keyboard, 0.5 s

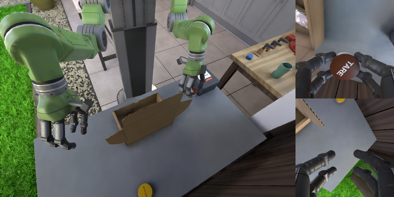R -207 390 117, 0 91 -42, -21 -41 -89, 34, tips 18 -25 147, 18 25 147, -18 25 147, -18 -25 147. L 209 504 360, 7 92 -39, 79 19 58, 32, tips 19 24 145, 18 -24 145, -18 -26 145, -18 26 146. Base. Camera 1449, 2 85 53, 100 -2 0

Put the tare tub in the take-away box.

L> a107 f2 s43 i3 e5 l2 x15
